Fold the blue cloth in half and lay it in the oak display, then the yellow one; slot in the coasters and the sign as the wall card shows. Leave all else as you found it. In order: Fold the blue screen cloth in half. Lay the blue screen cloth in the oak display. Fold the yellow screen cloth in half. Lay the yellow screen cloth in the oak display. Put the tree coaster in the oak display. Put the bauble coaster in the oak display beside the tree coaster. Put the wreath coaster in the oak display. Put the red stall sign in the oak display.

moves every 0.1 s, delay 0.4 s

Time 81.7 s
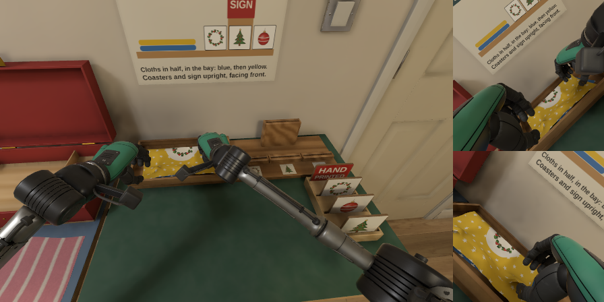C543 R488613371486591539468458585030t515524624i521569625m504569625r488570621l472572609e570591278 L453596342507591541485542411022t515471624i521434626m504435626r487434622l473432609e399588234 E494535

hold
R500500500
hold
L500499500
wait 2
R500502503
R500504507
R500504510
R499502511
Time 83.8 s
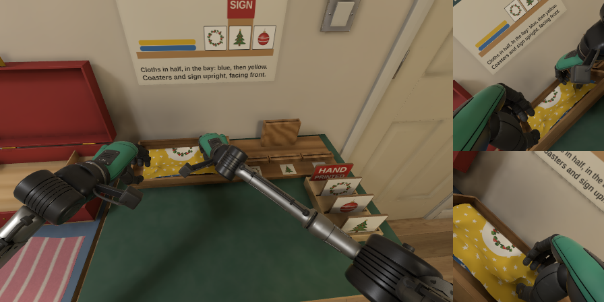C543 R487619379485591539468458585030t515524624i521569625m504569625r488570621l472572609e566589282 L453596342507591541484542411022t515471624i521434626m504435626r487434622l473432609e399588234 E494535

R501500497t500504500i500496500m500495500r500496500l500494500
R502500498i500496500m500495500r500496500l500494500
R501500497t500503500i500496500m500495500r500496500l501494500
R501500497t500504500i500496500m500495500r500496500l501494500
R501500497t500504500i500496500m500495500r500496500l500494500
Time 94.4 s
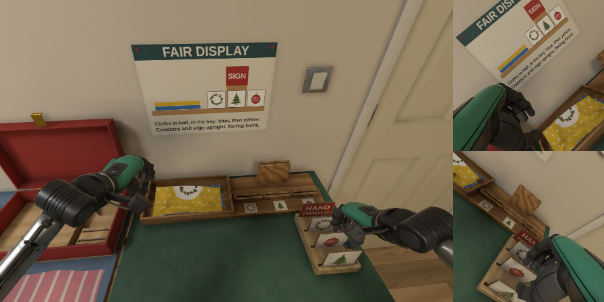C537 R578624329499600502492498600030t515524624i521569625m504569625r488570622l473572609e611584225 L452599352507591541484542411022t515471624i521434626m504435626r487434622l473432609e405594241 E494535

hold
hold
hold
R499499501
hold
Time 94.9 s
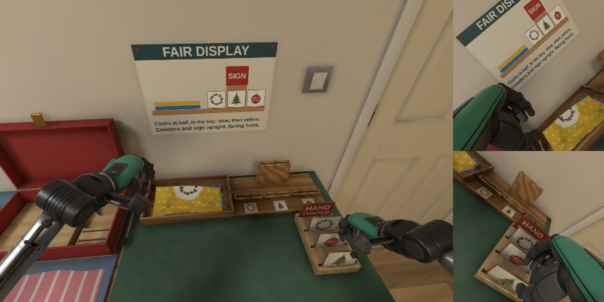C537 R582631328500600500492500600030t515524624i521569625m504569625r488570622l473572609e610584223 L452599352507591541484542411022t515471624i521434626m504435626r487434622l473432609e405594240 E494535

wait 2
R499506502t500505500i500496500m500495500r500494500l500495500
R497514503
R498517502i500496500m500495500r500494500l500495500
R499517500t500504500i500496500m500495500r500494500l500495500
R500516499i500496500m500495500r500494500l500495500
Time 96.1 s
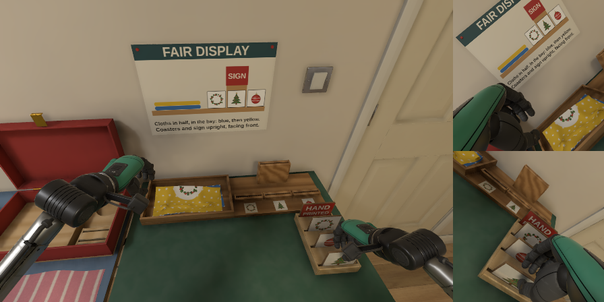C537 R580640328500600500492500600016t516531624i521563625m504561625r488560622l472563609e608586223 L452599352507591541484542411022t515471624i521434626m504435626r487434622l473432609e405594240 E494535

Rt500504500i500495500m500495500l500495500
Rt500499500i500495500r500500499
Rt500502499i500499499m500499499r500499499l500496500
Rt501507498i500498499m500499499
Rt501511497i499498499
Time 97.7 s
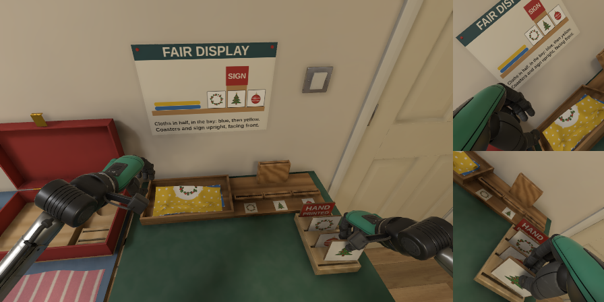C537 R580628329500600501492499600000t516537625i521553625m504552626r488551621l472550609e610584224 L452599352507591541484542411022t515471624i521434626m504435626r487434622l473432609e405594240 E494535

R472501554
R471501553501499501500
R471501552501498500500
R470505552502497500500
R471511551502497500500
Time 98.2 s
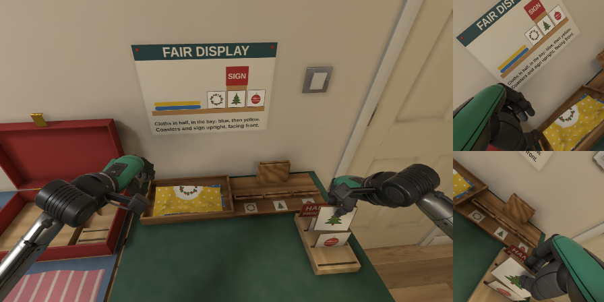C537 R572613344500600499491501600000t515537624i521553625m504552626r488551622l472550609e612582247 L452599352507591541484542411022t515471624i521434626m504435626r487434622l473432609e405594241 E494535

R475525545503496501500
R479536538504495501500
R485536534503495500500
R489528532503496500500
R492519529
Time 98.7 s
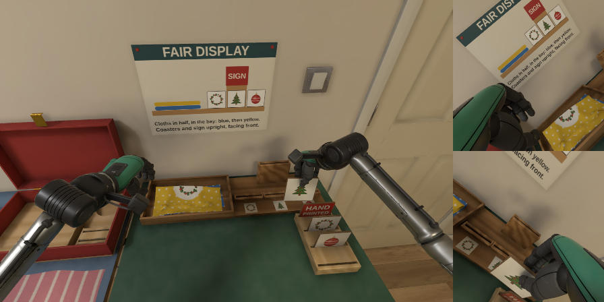C537 R558616372500600499487501599000t515537624i521553625m504552626r488551622l472550609e596586273 L452599352507591541484542411022t515471624i521434626m504435626r487434622l473432609e405594241 E494535

R495513525
R498507515
R499503505
hold
Rt499507498
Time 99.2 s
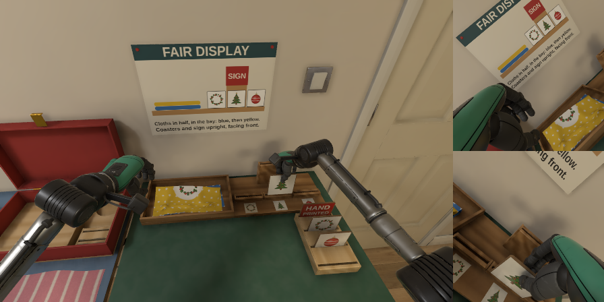C537 R550630391499600503480497598000t515537624i521553625m504552626r488551622l472550609e582585285 L452599352507591541484542411022t515471624i521434626m504435626r487434622l473432609e405594240 E494535

hold
hold
R499501500
hold
hold
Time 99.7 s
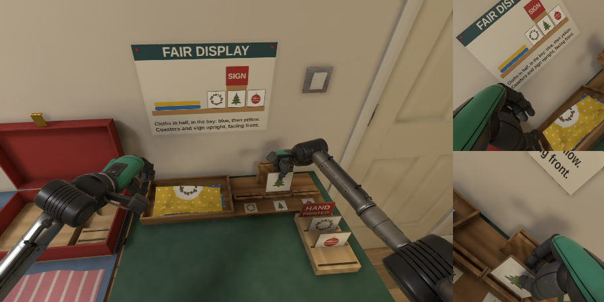C537 R550632395499600504480496598000t515537624i521553625m504552626r488551622l472550609e579583288 L452599352507591541484542411022t515471624i521434626m504435626r487434622l473432609e405594241 E494535

hold
R501502498
R503505497
R503506497
R501506499
R500507500
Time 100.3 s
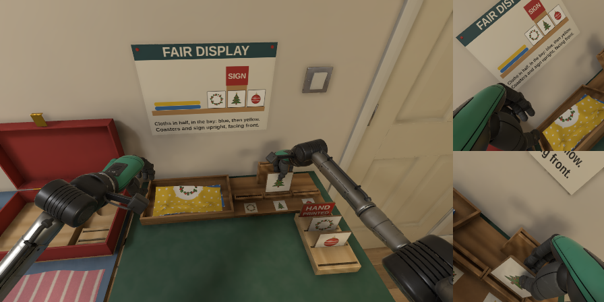C537 R550632395499600504480496598000t515537624i521553625m504552626r488551622l472550609e579584288 L452599352507591541484542411022t515471624i521434626m504435626r487434622l473432609e405594240 E494535

R500509500
R500511500
R499511500
R500507499
hold
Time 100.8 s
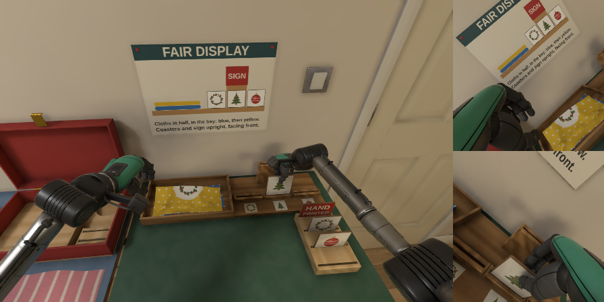C537 R550636394499600504480496598000t515537624i521553625m504552626r488551622l472550609e579584287 L452599352507591541484542411022t515471624i521434626m504435626r487434622l473432609e405594241 E494535

hold
R500502500
Rt500505498i500497499
R500501500t500502500i500499500m500499500
Rt500499500i500501500m500501500r500501500l500501500
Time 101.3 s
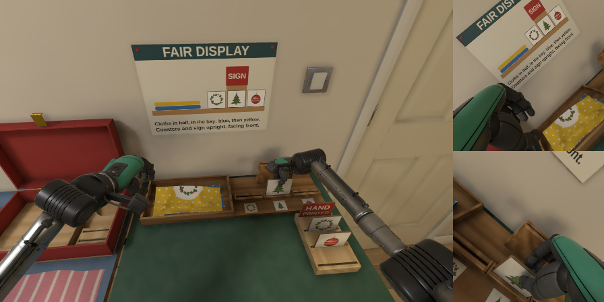C537 R550639394499600504480496598000t515537624i521553625m504552625r488551622l472550609e578585287 L452599352507591541484542411022t515471624i521434626m504435626r487434622l473432609e405594241 E494535

R500498500t500499500i500501500m500502500r500502500l500502500
R500495500t500498500i500502500m500502500r500503500l500503500
R501485500t500498500i500503500m500503500r500503500l500503500
R501477499t500495500i500506500m500507500r500507500l500505500
R500471495t500490500i500512500m500514500r500511500l500516500
R501470488t500490500i500512501m500513500r500515500
R505473473t500493500r500510500l500510500
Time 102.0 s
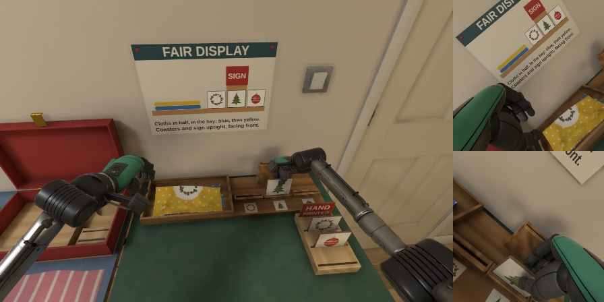C538 R550638394499600504480496598005t515535624i521555625m504554626r488553622l472552609e578585287 L452599352507591541484542410022t515471624i521434626m504435626r487434622l473432609e405594240 E494535

R510479459r500506500l500507500
R519488452499502501500i500501500
R526496453498503501500
R531501454498504500500
R532503455498504499500
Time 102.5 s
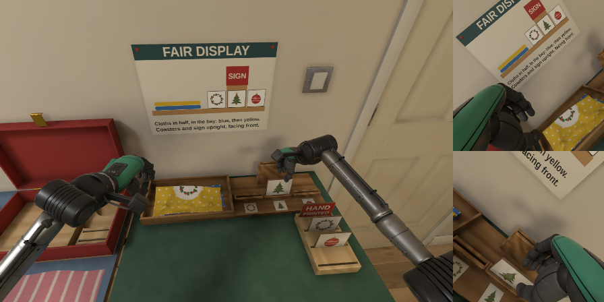C538 R552624386500600504480496598029t515525624i521569626m504569626r488569621l472568609e585585283 L452599352507591541484542410022t515471624i521434626m504435626r487434622l473432609e405594240 E494535

R532503455498504500500
R532504456498504500500
R532506458498504500500
R529510461498503500500
R520517473498502500500
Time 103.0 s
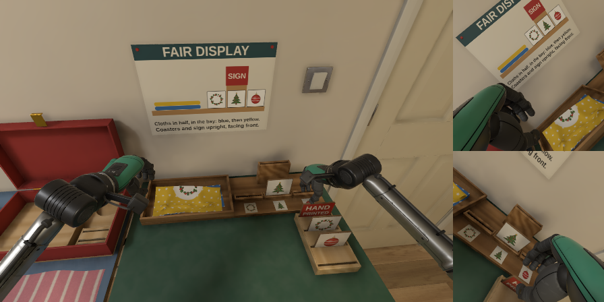C537 R566622361500600503487497599031t515524624i521569626m504569626r488570622l472572609e603587261 L452599352507591541484542411022t515471624i521434626m504435626r487434622l473432609e405594240 E494535

R510522486
R504516496
hold
hold
hold
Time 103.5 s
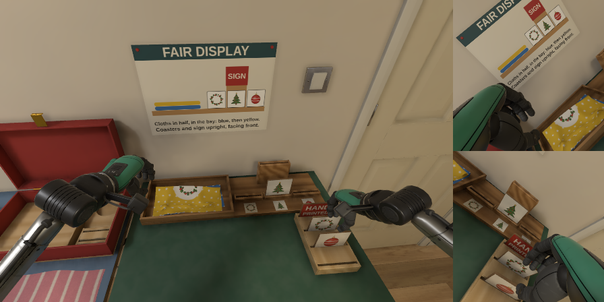C537 R579628343499600501492499600031t515524624i521569626m504569626r488570622l472572609e614581241 L452599352507591541484542411022t515471624i521434626m504435626r487434622l473432609e405594241 E494535

hold
hold
hold
R500499501
hold
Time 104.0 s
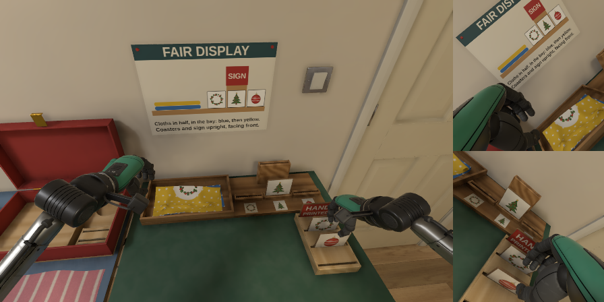C537 R579631342500600500492500600031t515524624i521569626m504569626r488570622l472572609e614582239 L452599352507591541484542411022t515471624i521434626m504435626r487434622l473432609e405594241 E494535

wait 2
R500507499t500506500i500494500m500494500r500495500l500495500
R500514499
R500517499i500494500m500494500r500495500l500495500
R500517500t500505500i500493500m500494500r500495500l500495500
R500516500t500504500i500494500m500494500r500495500l500494500
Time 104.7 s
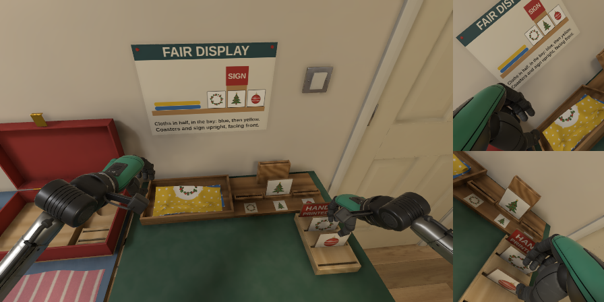C537 R580631342500600500492500600031t515524624i521569626m504569626r488570622l472572609e614582239 L452599352507591541484542411022t515471624i521434626m504435626r487434622l473432609e405594241 E494535

R500514500t500504500i500493500m500494500r500495500l500494500
R500509500t500505500i500493500m500494500r500495500l500494500
Rt500505500i500493500m500494500r500495500l500494500
Rt500505500i500494499m500494499r500495500l500494500
Rt500502500i500497499m500498499r500494500l500494500
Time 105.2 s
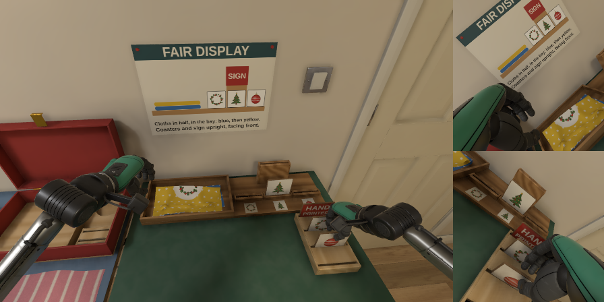C537 R580639342499600500492500600013t515532624i521559626m504560626r488562622l472564609e612584239 L452599352507591541484542411022t515471624i521434626m504435626r487434622l473432609e405594240 E494535

Rt501505498i500496498r500491500l500493500
Rt501510497i499494498m500499499
Rr500498499
Rm500498499r500497499
Rt501510497
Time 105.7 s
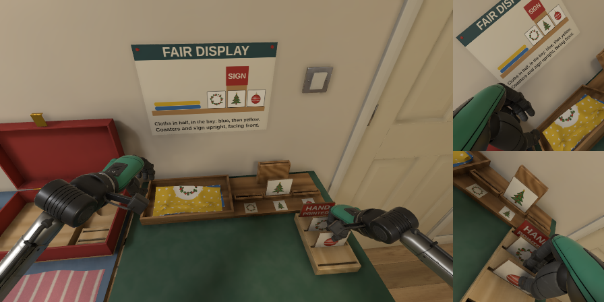C537 R580641342500600500492500600002t515536625i521552626m504552626r488554622l472555610e611585239 L452599352507591541484542411022t515471624i521434626m504435626r487434622l473432609e405594241 E494535

Rr501498499
R500498500r501497499
R500490500
R500479500
R500468500
R500459500
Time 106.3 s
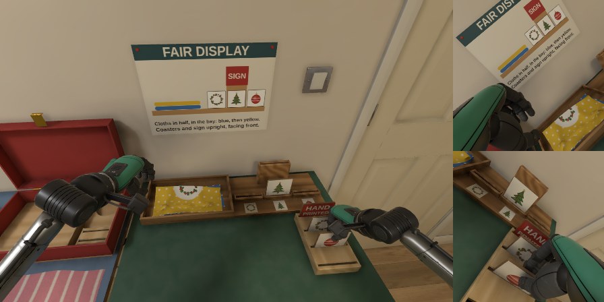C537 R580641342500600500492500600001t515536625i520551626m504552625r487550623l472550610e611585239 L452599352507591541484542411022t515471624i521434626m504435626r487434622l473432609e405594241 E494535

R500451502
R500450506
R499463524
R499481543499499500500
R499494555499498500500
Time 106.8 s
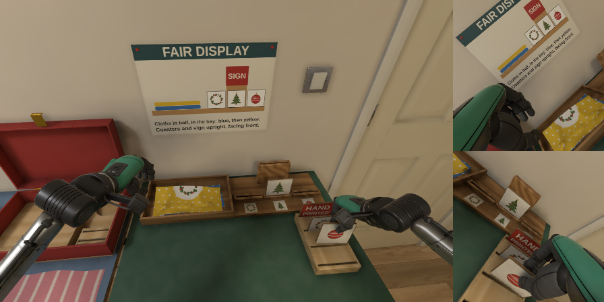C537 R580629342500600501492499600000t515536625i520552626m504551624r487549622l472550610e614581239 L452599352507591541484542411022t515471624i521434626m504435626r487434622l473432609e405594241 E494535

R499501557500498500500
R498506556501497500500
R497512553502496500500t500510497i500495498l500499500
R497526545503495500500
R498537537504495500500
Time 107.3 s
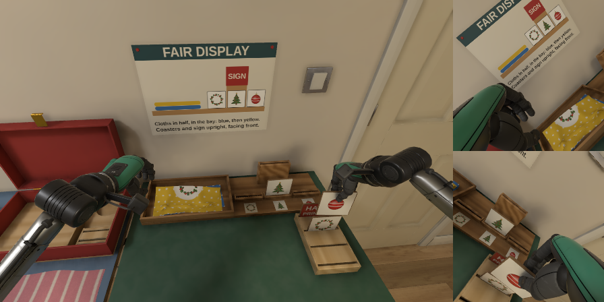C537 R580613358500600499491501600000t515536625i520552626m504551624r487549622l472549610e613578256 L452599352507591541484542411022t515471624i521434626m504435626r487434622l473432609e405594241 E494535

R498536532503495500500
R498527531
R498519528502499500500
R497513523
R498506514
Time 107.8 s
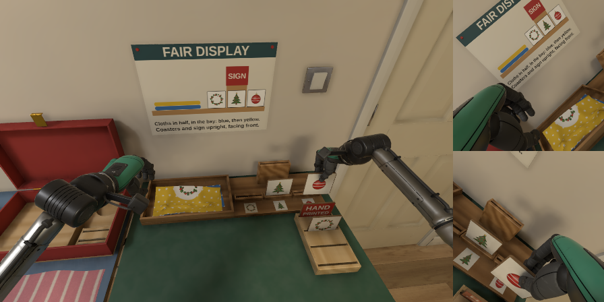C537 R579623383499600501483499599000t515537625i521552626m504551624r487549622l472549610e599581276 L452599352507591541485542411022t515471624i521434626m504435626r487434622l473432609e405594240 E494535

R499502505
Rt499509497r500497499
hold
hold
hold
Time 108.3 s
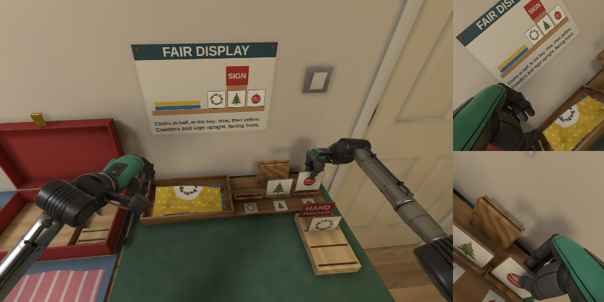C538 R578632396499600503480497598000t515537625i521552626m504551624r487549622l472549610e588578288 L452599352507591541484542410022t515471624i521434626m504435626r487434622l473432609e405594240 E494535

R501501500500498500500
R502502500500497500500
R501504500
R500506500501499501500
R500508500
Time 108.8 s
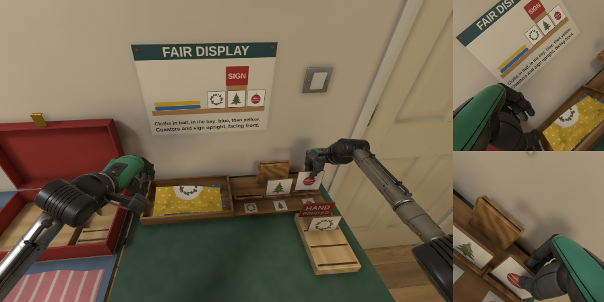C537 R578632397499600503481496598000t515537625i521552626m504551624r487548622l472549610e588578288 L452599352507591541484542411022t515471624i521434626m504435626r487434622l473432609e405594240 E494535

R500510500500500500500
R500512500
R500513500t498509497r501497498
R500508500
hold
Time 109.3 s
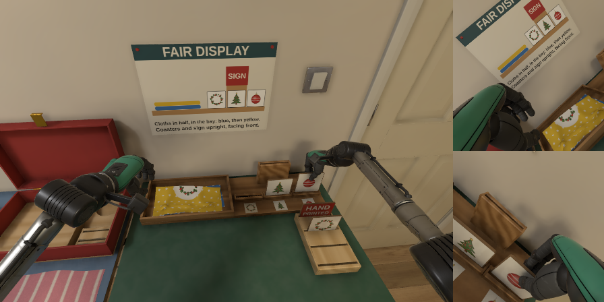C537 R578635397498600504477496597000t515537625i521552626m504551624r487548622l472549610e587578288 L452599352507591541484542411022t515471624i521434626m504435626r487434622l473432609e405594240 E494535

Rm500500501
hold
R500501500t499507498i500496499r501498499
Rt500502499i500499499m500500499r500499500
R500499500t500499500i500501500r500501500l500501500
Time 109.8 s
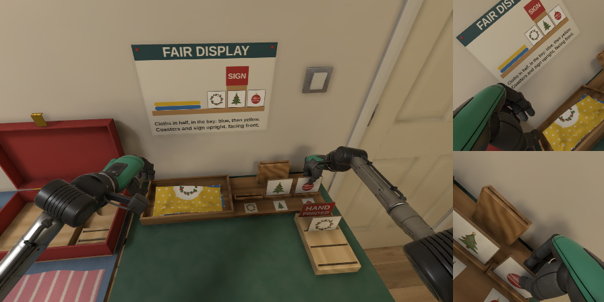C537 R578639397498600504478496597000t515536625i521552626m504551624r487548622l472549610e585579289 L452599352507591541484542411022t515471624i521434626m504435626r487434622l473432609e405594241 E494535

R500497500t500499500i500501500m500501499r500501500l500502500
R500493500t500498500i500502500m500502500r500502500l500503500
R500483500t500498500i500502500m500503500r500503500l500503500
R500474499t500495500i500507500m500507501r500507500l500507500
R501469492t500490500i500513500m500513501r500513500l499517500
R502470482t500490500i500514500m500514501r500518500l500518500
R504475466499501500500t500494499m500510500r500512500
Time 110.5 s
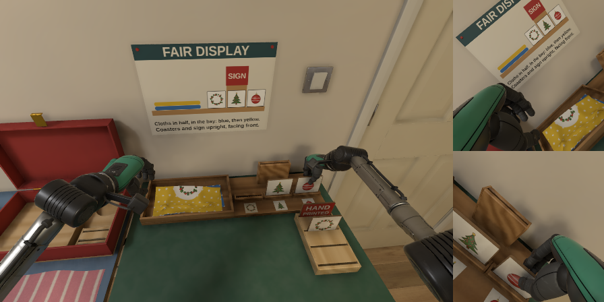C538 R578638397499600504478496597004t515534625i521554626m504552624r487549622l473550609e586579289 L452599352507591541484542410022t515471624i521434626m504435626r487434622l473432609e405594240 E494535

R503482452499502500500t500498500r500508500l501507500
R501491445498505500500
R499500443498507500500i500500499l500501500
R499507445497508500500
R499512449497507500500
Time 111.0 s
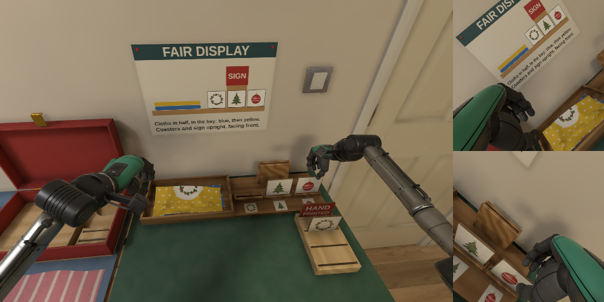C538 R579624389499600504478496598029t515524624i521569626m504568625r487567622l472569610e596580280 L452599352507591541484542410022t515471624i521434626m504435626r487434622l473432609e405594240 E494535

R499518465497505500500
R499523481498503500500
R500517493
R500508498
hold
